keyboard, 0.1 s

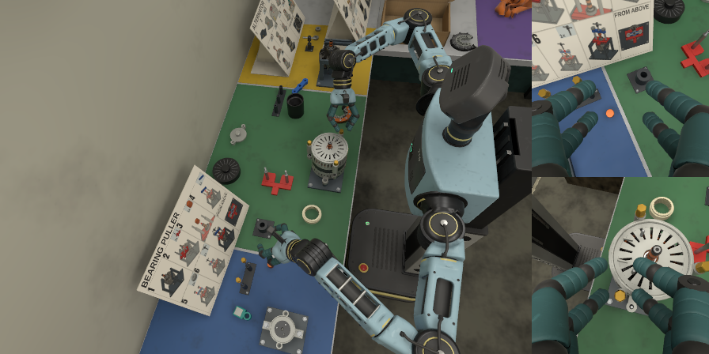R 153 982 709, 1 79 -61, -100 0 -1, 24, tips 19 -20 131, 19 20 131, -19 20 131, -19 -20 131. L -100 962 294, -53 74 41, 61 0 79, 47, tips 19 32 131, 19 -32 131, -19 -32 131, -19 32 131. Base. Camera 1198, -11 88 47, 99 12 0

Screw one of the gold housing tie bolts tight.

R> x1
